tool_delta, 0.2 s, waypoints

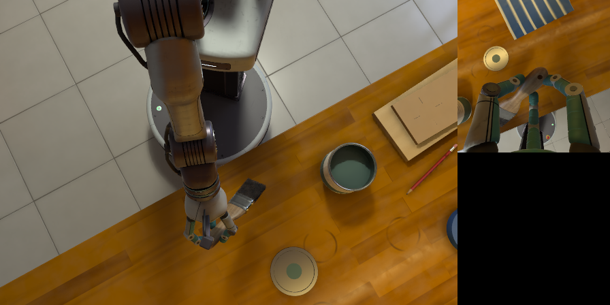R -35 809 -20, 9 80 -60, -90 33 30, 27, tips 0 -22 123, 17 10 122, -17 10 121. Camera 1915, -1 99 16, 100 1 0

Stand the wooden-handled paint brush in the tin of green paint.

R481452483515507476486t500510496i495491497m503494498
